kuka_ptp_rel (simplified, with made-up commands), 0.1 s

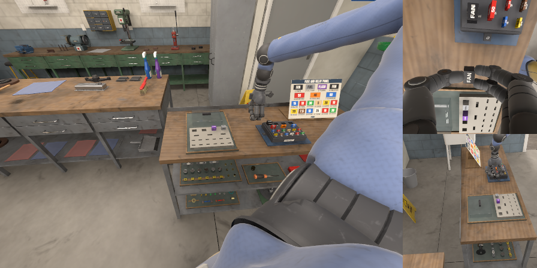R joints -5 118 -16 104 -63 23 -41, 524 -764 111, -2 2 -100, -84 54 3, 17, tips 0 -22 158, 15 18 160, -15 17 160. Torso joints 646. Base. Head -37 40. Camera 121 -61 611, 61 -46 -65, -61 -80 0

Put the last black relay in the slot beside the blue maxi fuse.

PTP_REL {A1 2.05, A2 0.15, A3 -3.19, A4 -1.20, A5 0.37, A6 0.54, A7 -2.35}
GRIP(2.2)
